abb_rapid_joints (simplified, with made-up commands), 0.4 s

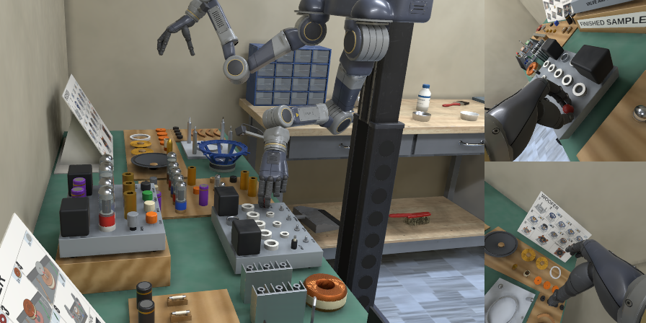R joints 11 63 23 89 -4 -115 -32, 541 -378 374, 0 0 -100, 100 0 0, 96, tips 15 -12 123, 21 106 124, 4 106 125, -13 107 122, -28 104 102. L joints 93 -30 -68 107 -53 -66 44, 379 309 61, 0 0 -100, -34 -94 0, 16, tips 14 -30 125, 24 -62 126, 7 -61 127, -10 -40 66, -22 -39 60. Torso joints 695. Base. Camera 774 1480 595, -25 -91 -33, -97 25 6
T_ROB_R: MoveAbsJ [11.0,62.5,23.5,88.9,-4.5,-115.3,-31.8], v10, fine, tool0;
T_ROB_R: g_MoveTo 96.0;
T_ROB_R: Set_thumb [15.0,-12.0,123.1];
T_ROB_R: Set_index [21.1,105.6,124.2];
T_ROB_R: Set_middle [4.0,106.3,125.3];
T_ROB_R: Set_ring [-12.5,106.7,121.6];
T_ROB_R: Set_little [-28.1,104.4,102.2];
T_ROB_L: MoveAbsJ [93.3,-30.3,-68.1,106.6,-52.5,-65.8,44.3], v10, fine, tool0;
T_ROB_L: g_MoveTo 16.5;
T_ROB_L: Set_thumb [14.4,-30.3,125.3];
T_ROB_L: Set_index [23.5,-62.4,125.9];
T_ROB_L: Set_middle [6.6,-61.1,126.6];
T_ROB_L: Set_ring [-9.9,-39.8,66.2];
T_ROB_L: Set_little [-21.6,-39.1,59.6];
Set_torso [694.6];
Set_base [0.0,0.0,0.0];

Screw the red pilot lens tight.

T_ROB_R: Set_thumb [14.9,-12.0,123.1];
T_ROB_L: MoveAbsJ [90.0,-29.0,-65.0,107.7,-48.5,-64.3,39.6], v40, fine, tool0;
T_ROB_L: g_MoveTo 0.0;
T_ROB_L: Set_thumb [15.9,-44.2,120.6];
T_ROB_L: Set_index [22.5,-55.4,123.9];
T_ROB_L: Set_middle [6.6,-58.4,123.4];
T_ROB_L: Set_ring [-9.8,-40.2,62.2];
T_ROB_L: Set_little [-20.4,-39.1,56.3];
Set_base [-0.1,0.1,0.0];
